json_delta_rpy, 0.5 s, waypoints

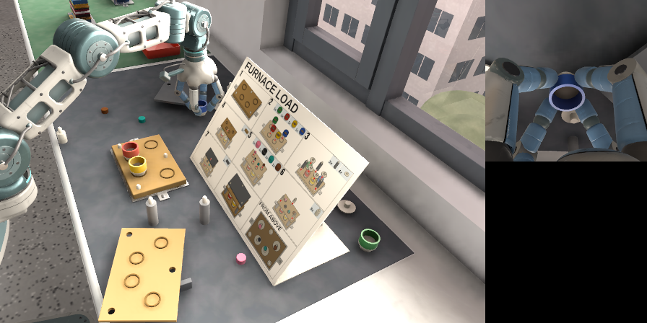R 660 385 50, 8 7 -99, 39 91 10, 35, tips 0 -26 156, 27 0 157, 0 28 156, -27 0 157. Base. Camera 497 -582 667, 23 73 -64, 97 -25 6

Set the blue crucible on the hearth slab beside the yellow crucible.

{"arm": {"position": {"x": -72.3, "y": -87.1, "z": 43.1}, "rotation": {"roll": -0.4, "pitch": -0.1, "yaw": -9.7}, "grip": 0.12, "thumb": {"thumb_x": 0.0, "thumb_y": 9.0, "thumb_z": -3.0}, "index": {"index_x": -16.6, "index_y": 0.0, "index_z": -7.5}, "middle": {"middle_x": 0.0, "middle_y": -15.6, "middle_z": -6.7}, "ring": {"ring_x": 16.7, "ring_y": 0.0, "ring_z": -7.4}}}
